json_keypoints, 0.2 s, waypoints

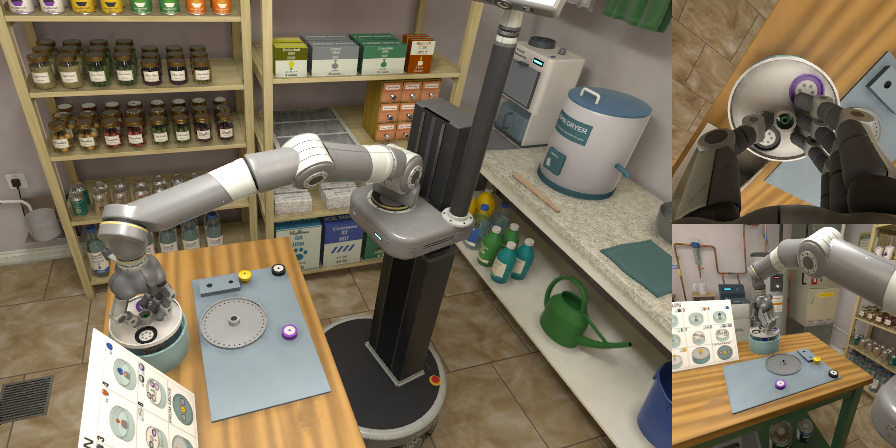R 799 45 132, 1 -11 -99, -92 -40 4, 28, tips 0 -25 176, 30 22 177, 0 26 178, -30 21 177. Base. Camera 846 909 987, -44 -68 -59, -86 50 7
{"arm": {"points": [797.7, 58.6, 251.4, 820.7, 54.6, 131.2, 776.6, 35.4, 133.1], "thumb": [0.0, -25.4, 175.8], "index": [30.3, 21.6, 177.5], "middle": [0.0, 26.1, 178.5], "ring": [-30.3, 21.1, 177.3]}, "base": [0.0, 0.0, 0.000]}

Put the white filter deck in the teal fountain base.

{"arm": {"points": [797.5, 58.7, 234.2, 813.9, 51.6, 114.4, 783.7, 38.5, 115.6], "thumb": [0.0, -21.3, 174.8], "index": [30.3, 21.2, 177.3], "middle": [0.0, 19.6, 176.6], "ring": [-30.3, 21.0, 177.4]}}
